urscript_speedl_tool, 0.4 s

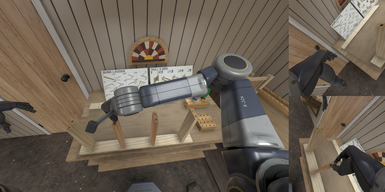R -138 405 258, -2 100 3, -73 -4 69, 0, tips 16 37 124, 16 56 126, 6 45 64, -10 42 57, -22 41 52. L -572 423 265, 0 100 0, -23 0 -97, 94, tips 15 8 124, 21 -102 126, 4 -101 125, -12 -102 121, -28 -100 105. Base. Head -4 45. Camera 1591, 0 71 71, 100 0 0

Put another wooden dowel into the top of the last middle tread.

speedl(in_tool([0.000, -0.002, 0.009, 0.00, 0.00, 0.00]), a=5) # right
rq_move(255) # right
set_thumb([0.000, 0.000, 0.000]) # right
set_index([0.000, 0.000, 0.000]) # right
set_middle([0.000, 0.000, 0.000]) # right
set_ring([0.000, 0.000, 0.000]) # right
set_little([0.000, 0.000, 0.000]) # right
speedl(in_tool([0.000, 0.000, 0.000, 0.00, 0.00, 0.00]), a=5) # left
rq_move(4) # left
set_thumb([0.000, 0.000, 0.000]) # left
set_index([0.000, 0.000, 0.000]) # left
set_middle([0.000, 0.000, 0.000]) # left
set_ring([0.000, 0.000, 0.000]) # left
set_little([0.000, 0.000, 0.000]) # left
set_base([0.000, 0.000, 0.000])
set_head([0.00, 0.00])
